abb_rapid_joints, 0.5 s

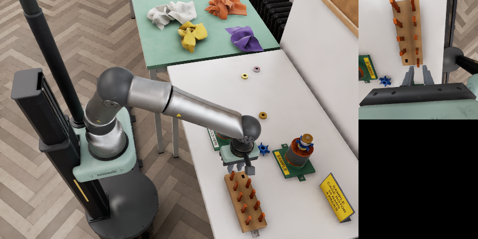R joints 68 28 44 97 -21 64 -107, 461 -290 112, 0 1 -100, -100 1 0, 22. Torso joints 439. Base. Camera 176 -701 976, 14 60 -79, 97 -23 0
MoveAbsJ [67.8,28.1,44.4,96.9,-21.2,63.9,-106.6], vmax, fine, tool0;
g_MoveTo 22.1;
Set_torso [439.4];
Set_base [0.0,0.0,0.0];

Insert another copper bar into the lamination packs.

MoveAbsJ [67.3,28.8,43.7,97.5,-21.9,62.8,-105.9], vmax, fine, tool0;
Set_base [0.0,0.1,0.0];
